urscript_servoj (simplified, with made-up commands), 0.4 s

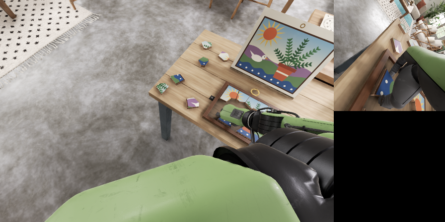R joints -54 72 122 -20 30, 295 -344 29, 20 -24 -95, 77 64 0, 29, tips 15 16 124, 15 75 125, 7 45 63, -10 43 56. Torso joints 746. Base. Head -17 64. Camera 109 -19 680, 42 -13 -90, -30 -95 0
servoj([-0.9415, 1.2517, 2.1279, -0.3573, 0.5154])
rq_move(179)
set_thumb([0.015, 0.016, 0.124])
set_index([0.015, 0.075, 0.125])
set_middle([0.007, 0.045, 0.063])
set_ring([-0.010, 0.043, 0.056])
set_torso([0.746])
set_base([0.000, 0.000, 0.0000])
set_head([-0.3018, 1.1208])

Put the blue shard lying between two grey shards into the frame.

servoj([-0.9427, 1.2500, 2.1339, -0.3633, 0.5140])
rq_move(219)
set_thumb([0.016, 0.028, 0.122])
set_index([0.016, 0.065, 0.123])
set_base([0.000, 0.000, -0.0001])
set_head([-0.3028, 1.1209])
